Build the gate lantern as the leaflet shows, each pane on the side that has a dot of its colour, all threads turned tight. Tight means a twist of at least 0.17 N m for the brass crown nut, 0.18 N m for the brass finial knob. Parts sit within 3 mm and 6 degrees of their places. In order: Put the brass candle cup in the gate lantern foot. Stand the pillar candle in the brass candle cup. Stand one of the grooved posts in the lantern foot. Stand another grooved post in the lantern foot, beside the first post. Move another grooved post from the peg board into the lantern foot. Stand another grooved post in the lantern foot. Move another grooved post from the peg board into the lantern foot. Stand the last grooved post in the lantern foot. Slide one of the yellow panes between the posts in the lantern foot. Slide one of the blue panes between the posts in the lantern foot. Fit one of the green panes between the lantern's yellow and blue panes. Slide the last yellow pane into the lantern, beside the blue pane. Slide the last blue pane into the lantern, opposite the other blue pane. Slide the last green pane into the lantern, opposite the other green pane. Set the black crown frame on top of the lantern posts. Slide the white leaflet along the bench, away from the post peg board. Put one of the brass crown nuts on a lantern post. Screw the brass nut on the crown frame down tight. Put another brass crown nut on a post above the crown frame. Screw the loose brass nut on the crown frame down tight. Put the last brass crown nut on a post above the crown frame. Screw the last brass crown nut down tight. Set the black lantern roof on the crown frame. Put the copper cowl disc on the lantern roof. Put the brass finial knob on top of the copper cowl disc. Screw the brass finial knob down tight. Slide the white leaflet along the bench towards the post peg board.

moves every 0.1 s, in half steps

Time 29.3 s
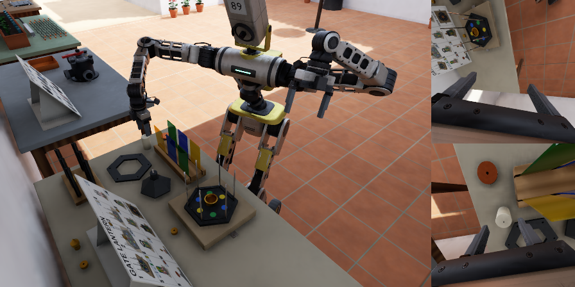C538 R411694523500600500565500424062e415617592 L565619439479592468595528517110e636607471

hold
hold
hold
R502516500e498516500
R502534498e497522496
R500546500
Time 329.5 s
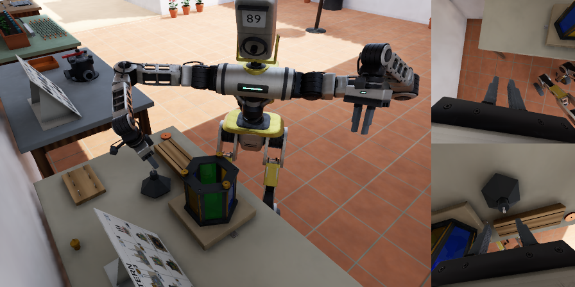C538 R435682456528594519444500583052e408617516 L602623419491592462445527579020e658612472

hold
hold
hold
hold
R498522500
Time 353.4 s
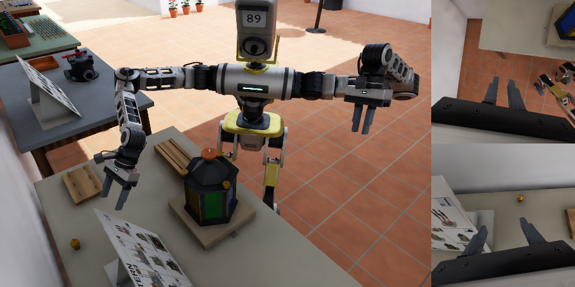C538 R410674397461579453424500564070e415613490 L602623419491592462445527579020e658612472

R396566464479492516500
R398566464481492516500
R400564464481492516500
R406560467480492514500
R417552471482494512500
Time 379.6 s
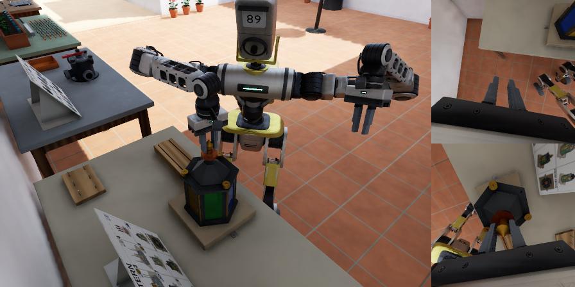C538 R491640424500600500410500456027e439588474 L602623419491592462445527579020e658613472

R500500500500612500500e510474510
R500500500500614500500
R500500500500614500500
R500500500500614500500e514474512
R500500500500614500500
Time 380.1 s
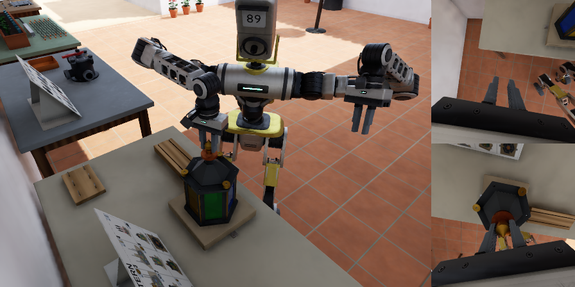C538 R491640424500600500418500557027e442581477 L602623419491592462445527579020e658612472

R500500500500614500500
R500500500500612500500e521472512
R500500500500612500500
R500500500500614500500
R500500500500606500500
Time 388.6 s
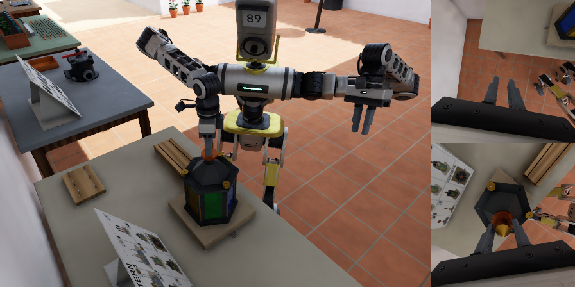C538 R491640424500600500494500600038e447575480 L602623419491592462445527579020e658612472

R500500500500388500500
R500500500500388500500
R498500500500386500500
R500500500500386500500
R500500500500386500500
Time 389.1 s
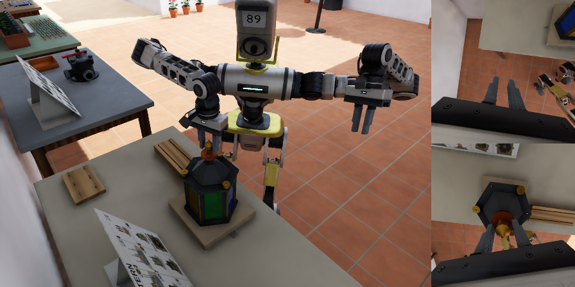C538 R491640424500600500415500553038e442582477 L602623419491592462445527579020e658612472

R500500500500386500500e490520490
R500500500500388500500
R500500500500388500500
R500502500500386500500
R500502500500386500500e492522491
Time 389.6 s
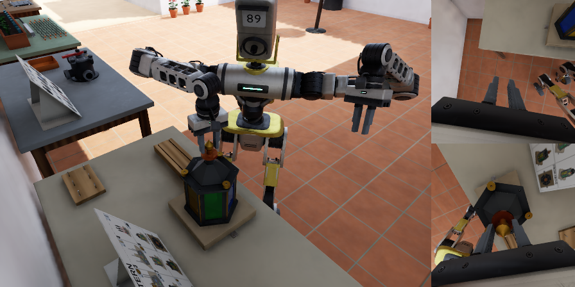C538 R491640424500600500412500453038e439589474 L602623419491592462445527579020e658612472

R500500500500386500500
R500500500500386500500
R500500500500388500500e495518493
R500500500500388500500
R502500500500386500500
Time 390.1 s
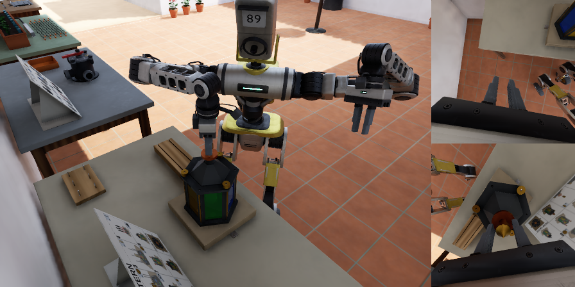C538 R491640424500600500508500400038e437594471 L602623420491592462445527579020e658612472

R500500500500386500500e497518493
R500500500502386500500
R500500500502386500500
R500502500500386500500e499514494
R500502500500388500500
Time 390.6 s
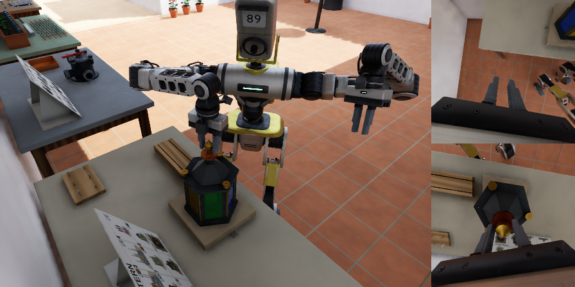C538 R491641424500600500591500458038e437599469 L602623419491592462445527579020e658612472

R500500500500388500500
R500500500500386500500
R500500500500394500500
R500500500500434500500
R500500500500476500500
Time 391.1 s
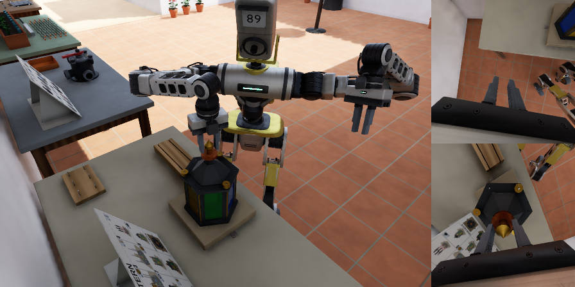C538 R491641424500600500593500537038e437603468 L602623419491592462445527579020e658612472

hold
R500500500500500500500
R500500500500500500462
Re500494502
hold
hold
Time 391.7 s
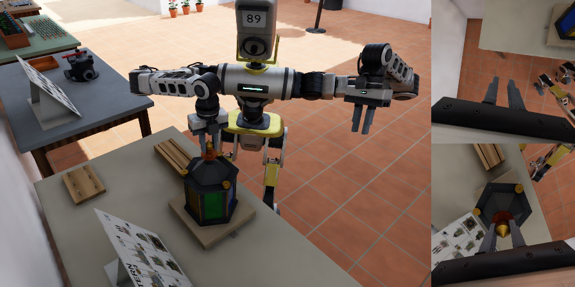C538 R491641424500600500592500539027e436603468 L602623419491592462445527579020e658612472

R500500500500508500500
R500500500500550500500
R500500500500594500500
R500500500500614500500e501480508
R500500500500618500500
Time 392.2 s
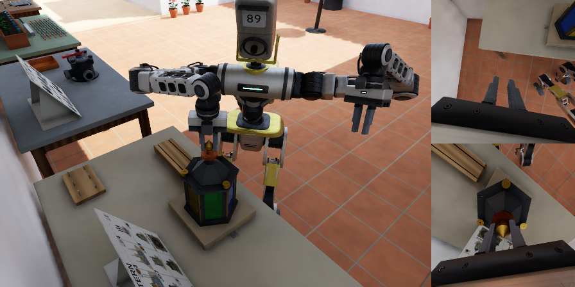C538 R491641424500600500600500493027e437601469 L602623419491592462445527579020e658612472

R500500500500620500500
R500500500500620500500
R500500500500618500500e503478507
R500500500500618500500
R500500500500620500500
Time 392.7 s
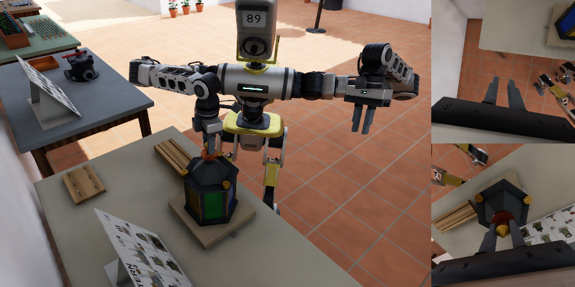C538 R491641424500600500529500404027e437596471 L602623419491592462445527579020e658612472

R500500500500620500500
R500500500500618500500e506476509
R500500500500618500500
R500500500500620500500
R500500500500620500500e510476510
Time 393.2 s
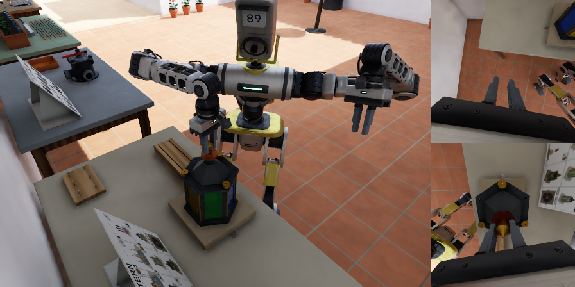C538 R491641424500600500427500432027e438590473 L602623419491592462445527579020e658612472

R500500500500618500500
R500500500500618500500
R500500500500618500500e512474510
R500500500500620500500
R500500500500620500500
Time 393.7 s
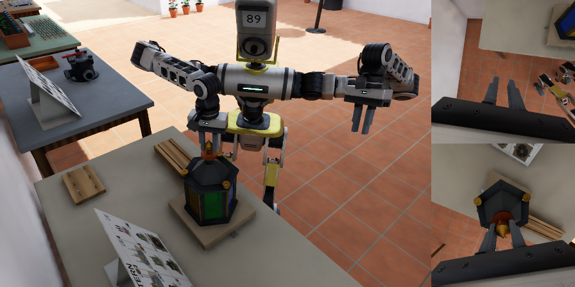C538 R491641424500600500406500535027e441583476 L602623420491592462445527579020e658612472

R500500500500620500500
R500500498500620500500e519470513
R502500500500614500500
R502500500500574500500
hold
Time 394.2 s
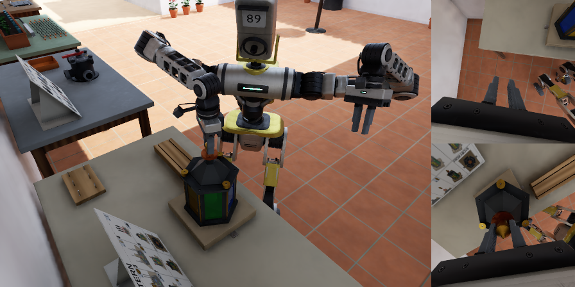C538 R491641424500600500474500596028e445577479 L602623420491592462445527579020e658612472

R500500498500506500500
hold
R500500498500502500513
hold
R500500500500502500500
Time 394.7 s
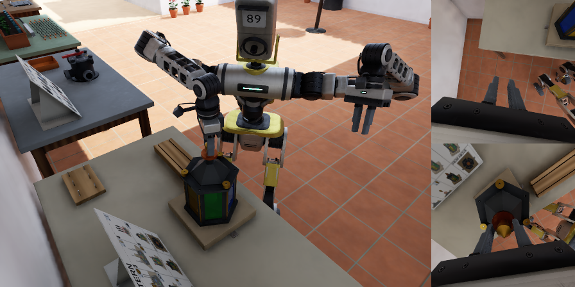C538 R491641424500600500476500597040e445577479 L602623419491592462445527579020e658612472

hold
hold
hold
R500478500
R500452500
R500430500
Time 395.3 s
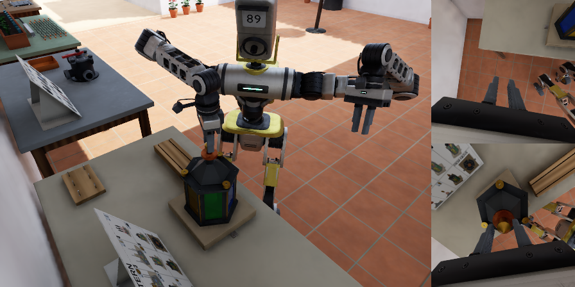C538 R491638424500600500476500597040e446576480 L602623419491592462445527579020e658612472

R495426495498498502500
R471452465493490507500
R445486433488482512500
R425512412483476515500e501516482
R417520404477472519500
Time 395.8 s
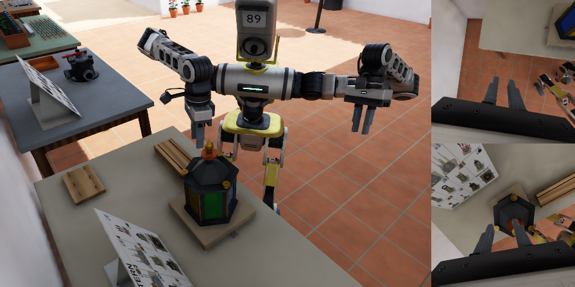C538 R481627412493599491465506594040e448576478 L602623419491592462445527579020e658612472

R415520402471468520500
R413522402469466518500
R409522405467464518500
R407520407463460517500
R406518412456456514500
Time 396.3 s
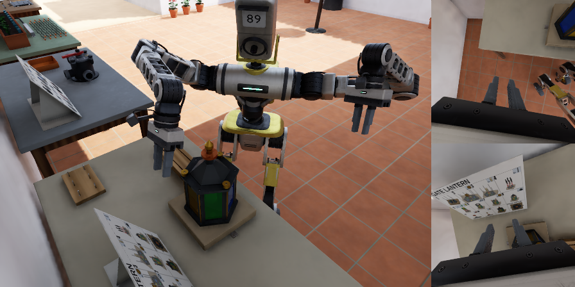C538 R460631389485592464439519576040e441584476 L602623419491592462445527579020e658612472

R406518420449452511500
R413518435447448508500
R422514453446448504500
R437512477449452499500
R450510495455458496500
